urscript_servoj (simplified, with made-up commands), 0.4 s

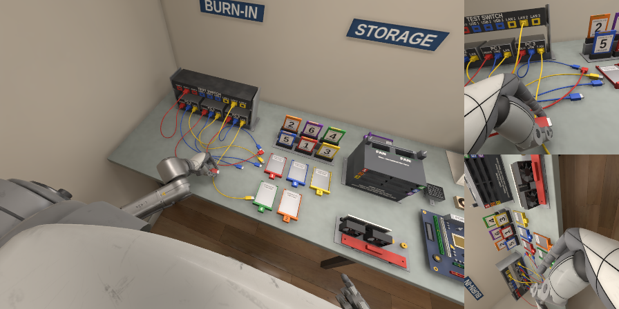R joints -62 17 4 143 95 -39 74, 229 -224 199, 62 71 32, 49 -4 -87, 9, tips 16 33 135, 16 68 135, 7 47 80, -11 44 71. L joints -11 37 -29 115 8 -42 66, 475 250 30, 13 -45 -88, -97 -23 -3, 6, tips 16 -36 134, 16 -67 136, 7 -49 67, -12 -47 60. Torso joints 903. Base. Head 22 55. Camera 117 28 747, 53 22 -82, 38 -93 0
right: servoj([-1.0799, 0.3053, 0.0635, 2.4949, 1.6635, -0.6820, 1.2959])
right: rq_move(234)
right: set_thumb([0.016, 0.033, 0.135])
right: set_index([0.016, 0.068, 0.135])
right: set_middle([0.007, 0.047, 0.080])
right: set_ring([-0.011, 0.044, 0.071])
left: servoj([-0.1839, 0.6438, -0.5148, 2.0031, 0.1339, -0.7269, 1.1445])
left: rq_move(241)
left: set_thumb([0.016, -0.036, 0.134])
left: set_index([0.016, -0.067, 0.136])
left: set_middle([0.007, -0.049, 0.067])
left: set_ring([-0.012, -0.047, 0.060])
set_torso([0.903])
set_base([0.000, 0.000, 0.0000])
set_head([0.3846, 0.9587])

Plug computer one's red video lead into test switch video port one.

right: set_thumb([0.015, 0.032, 0.134])
left: servoj([-0.2029, 0.6444, -0.5034, 1.9292, 0.2158, -0.5591, 1.1316])
left: rq_move(255)
left: set_thumb([0.021, -0.054, 0.128])
left: set_index([0.019, -0.047, 0.129])
left: set_middle([0.007, -0.049, 0.068])
set_base([0.000, 0.000, -0.0002])
